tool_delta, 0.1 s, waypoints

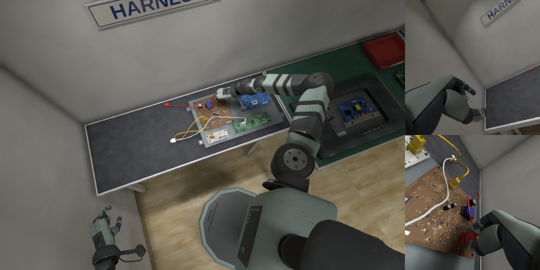R 104 947 543, -6 98 17, -99 -7 8, 2, tips 1 29 102, 14 50 106, 6 38 52, -8 36 47. L -271 691 -9, -3 86 50, 62 41 -67, 21, tips 13 -16 104, 13 -63 105, 5 -37 62, -8 -34 55. Base. Camera 985, 1 94 35, 100 -1 0

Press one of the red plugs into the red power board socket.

R501495509502500499498t515531486i506468481m500500501r500500502 L501499501500499501499t500500500i500500500m500500500r500500501 B500500500
